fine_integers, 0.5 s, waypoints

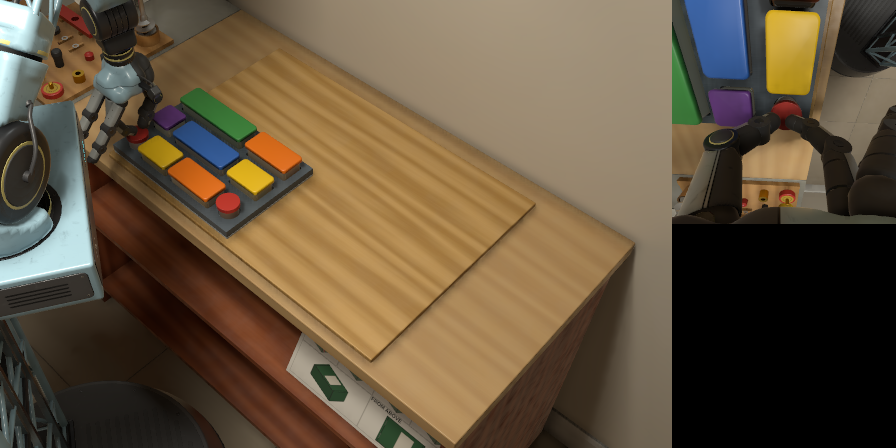R 258 485 85, 1 1 -100, -86 -51 -2, 5, tips 0 -17 174, 30 128 154, 0 12 176, -30 127 155. Base. Camera 280 -861 1243, 20 63 -75, 96 -28 2
25758,48479,8490,-27142,15470,-94,516,0,-1695,17438,3034,12755,15427,0,1152,17636,-3034,12708,15473,0,0,0

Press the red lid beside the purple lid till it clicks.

25835,48609,8354,-27131,15471,-109,500,0,-1704,17575,3034,12819,15361,0,1123,17819,-3034,12819,15360,3,0,-3
